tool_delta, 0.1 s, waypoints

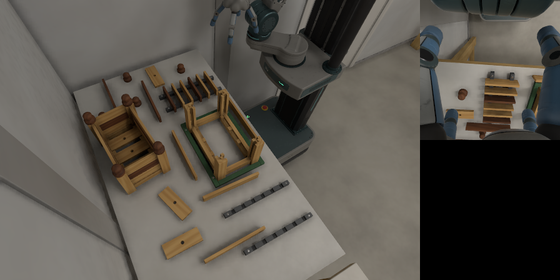R 108 729 994, 0 100 0, -23 0 -97, 160, tips 0 -93 158, 93 0 158, 0 93 158, -93 0 158. Base. Camera 979, 1 86 51, 100 -1 0

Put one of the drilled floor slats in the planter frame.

R499499500499500499500t500500500i500500500m500500500r500500500 B505500546
